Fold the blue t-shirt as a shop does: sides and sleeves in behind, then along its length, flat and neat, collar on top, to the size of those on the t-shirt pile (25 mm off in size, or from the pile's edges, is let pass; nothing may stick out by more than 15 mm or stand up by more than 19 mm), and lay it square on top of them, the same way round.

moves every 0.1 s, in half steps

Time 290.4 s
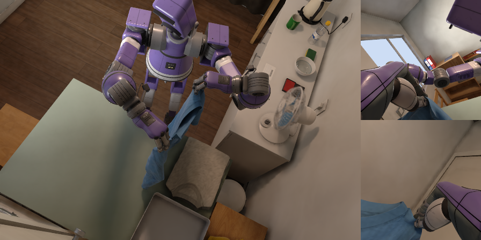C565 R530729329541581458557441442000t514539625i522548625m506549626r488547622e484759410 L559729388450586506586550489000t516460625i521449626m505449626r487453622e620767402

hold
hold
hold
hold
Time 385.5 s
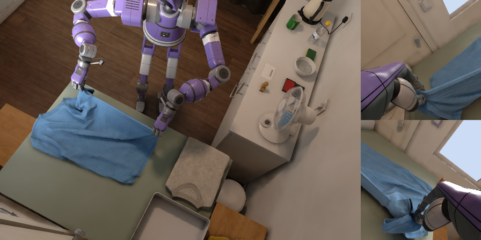C565 R428871455495599489459488410000t518547621i522559626m504551624r487549622e421831555 L533862391489597477542525587000t515453621i522442626m504445625r488451621e612824464

R516528535493478502500 L518542536498500501500
R516528535493478502500 L518544536
R518528536495478503500 L518544536
R516530535495478503500 L516544533499500502500
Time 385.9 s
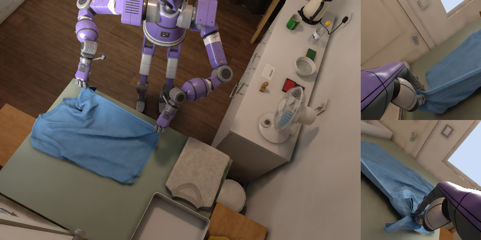C565 R432877462496599484474483405000t518548621i522559626m504551624r487549622e427834567 L536870399489596476542526587000t515453621i522442626m504445625r488451621e618830469

R518530536493478502500 L518544534498500501500
R518528534494480500500 L516542533
R520528534494480500500 L516542533498500501500
R520530534494478500500 L512544532498500501500e518520525
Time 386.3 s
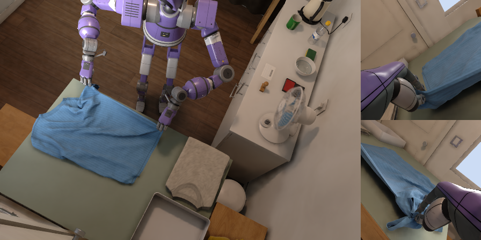C565 R436883469497598478489478403000t518548621i522559626m504551624r487549622e431832577 L540880406488596475541528587000t515453621i522442626m504445625r488451621e623836475

R521528532494480500500 L513542530496500501500
R521528532492480498500 L511542530496500501500
R521528532492480498500 L511542530495500503500
R522528535494480498500 L513542530
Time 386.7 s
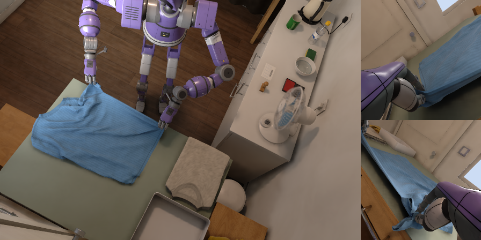C565 R440888475501596473503473404000t518548621i522559626m504551624r487549622e431825582 L542888412486595472541532586000t515453621i522442626m504445625r488451621e626841481

R522526535494480500500 L513542530496500501500
R519526532494480500500 L509538527496500501500
R512516518 L506524518
R504506507 L502508507499500502500
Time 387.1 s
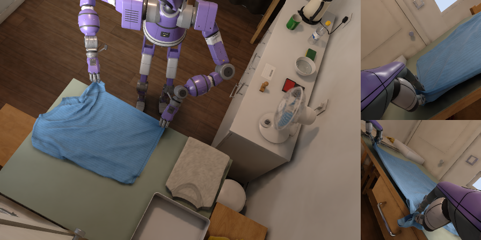C565 R444893481504595469515469406000t518548621i522559626m504551624r487549622e428818582 L544896417486594469541534585000t515453621i522442626m504445625r488450621e628846487

hold
hold
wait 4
Rt501519490i498480492m501498498r500503500
Rt499497499i499497497m500511501r500512501
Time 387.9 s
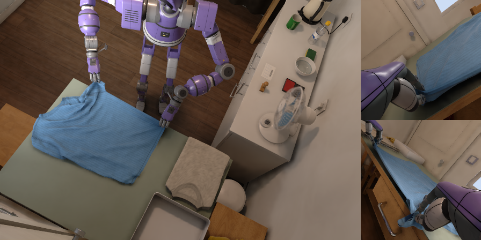C565 R444893481505595470515469406000t518548621i522559626m504551624r487550622e428818582 L544896418485594469541534585000t515453621i522442626m504445625r488450621e628846487

Rt497473503i499515499m500522502r499524501
Rt497467503i498520499m500526502r500525501
Rt498468502i499521499r501516499
Rt499485501i499510500r501510499
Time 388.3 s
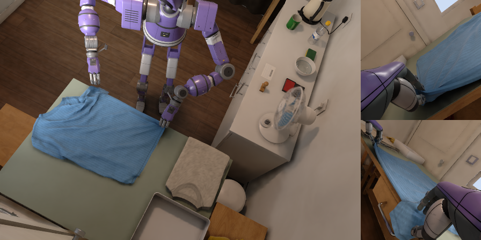C565 R444893481505595470515469406043t515518624i521577625m504577626r487575623e428818582 L544896417485594469541534585000t515453621i522442626m504445625r488450621e628846487

Rt500496500i500502500
hold
hold
hold
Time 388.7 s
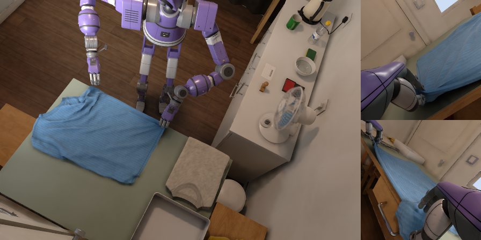C565 R444893481505595470515469406050t515514624i521580625m504579626r488580622e428818582 L544896417485594469541534585000t515453621i522442626m504445625r488450621e628846487

R493484494504506499500
R482458489508514500500
R472438487512520501500
R470434488514524502500
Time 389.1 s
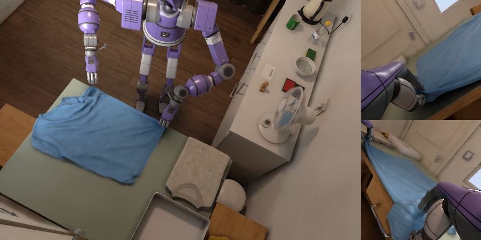C565 R440886480502597475507474404050t515514624i521579625m504579626r488580622e430818584 L544896417485594469541534585000t515453621i522442626m504445625r488450621e628846487

R465446485512524501500
R457470481511524499500
R452484477509524498500e485508478
R448488476509524498500
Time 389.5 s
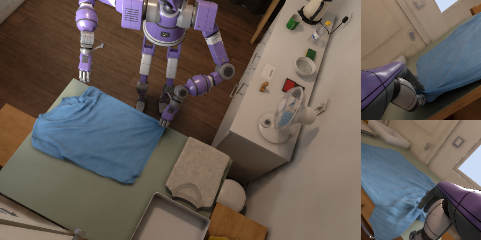C565 R432878476499598483490483402050t515514624i521579625m504579626r488580622e429820582 L544896418485594469541534585000t515453621i522442626m504445625r488450621e628846487

R450488479508524500500
R450488479508524500500
R450488477509524498500
R452488477509524498500
